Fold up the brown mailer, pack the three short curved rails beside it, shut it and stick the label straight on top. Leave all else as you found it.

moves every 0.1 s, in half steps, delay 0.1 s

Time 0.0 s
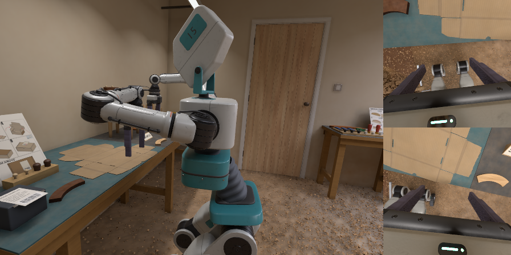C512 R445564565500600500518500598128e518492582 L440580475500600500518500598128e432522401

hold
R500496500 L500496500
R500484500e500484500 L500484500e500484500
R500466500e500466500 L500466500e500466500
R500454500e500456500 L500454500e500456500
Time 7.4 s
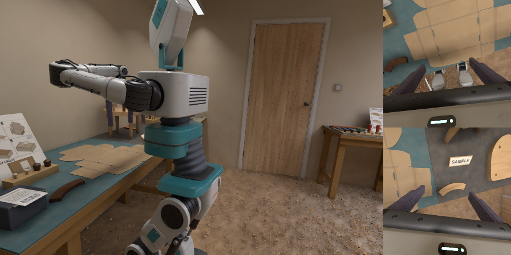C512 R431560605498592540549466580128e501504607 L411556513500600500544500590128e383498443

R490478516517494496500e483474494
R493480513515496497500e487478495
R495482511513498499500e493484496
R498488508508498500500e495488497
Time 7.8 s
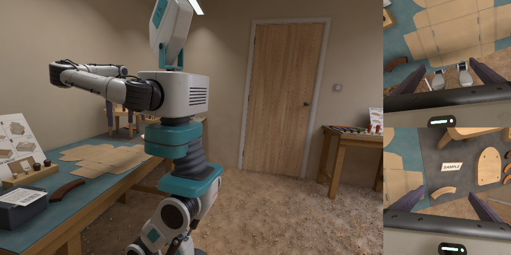C512 R429555608498586551546455577128e498499606 L411556513500600500544500590128e383498443

R497494503504498499500
R498498502
hold
hold
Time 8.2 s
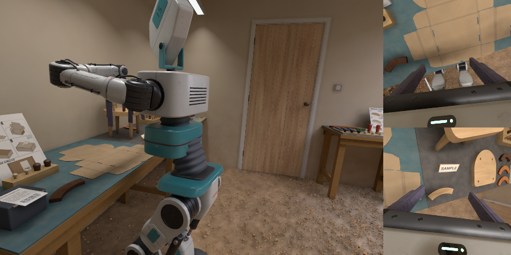C512 R429554609498585552545454577128e498499605 L411556513500600500544500590128e383498443

hold
R500506498498500500500
R496522491488498497500
R492546480475494494500e499526504
R490568471463490492500e503542507
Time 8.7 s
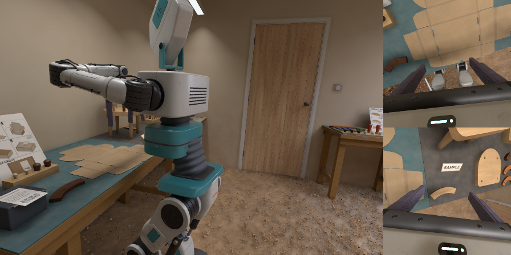C512 R428560606499590544542461582128e497502606 L411556512500600500544500590128e383498443

R488580463454490494500e503544505
R484578460449492499500e505550505
R486568462453494502500e509550506
R488558471460496504500e510536502
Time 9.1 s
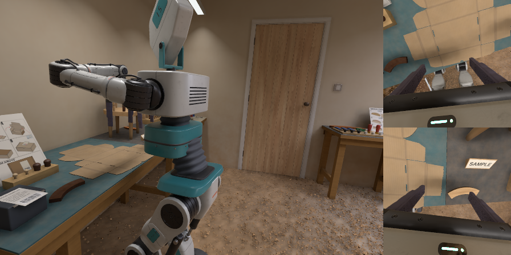C512 R425578597500600505535495593128e498512607 L411557512500600500544500590128e383498443

R488540479470498506500e510530500
R492518488483500504500
R499508496493500503500
hold
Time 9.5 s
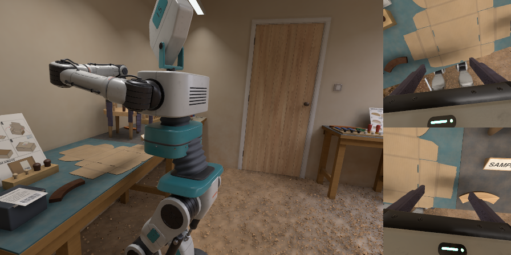C512 R423582595498600493535507593128e500516607 L411556513500600500544500590128e383498443

R500500500
hold
R500504500500500500460 L495504495500500500460
R500534500500500500460 L474530470502498500460
R500564500502500500460 L449558442502496498460
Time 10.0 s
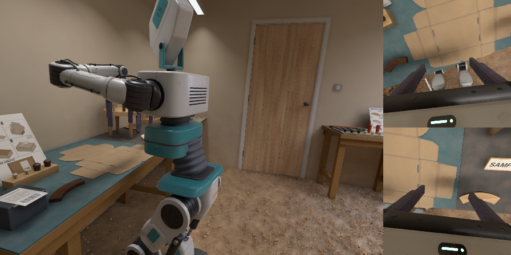C512 R423584595497600493535507593128e500517607 L410558511500600500544500590128e382500440

R500576498 L440572430503494497500
R500572500 L440572430502494498460
R500544500500500500460 L440570430502494498462
R500514500500500500470 L440570430502494498500
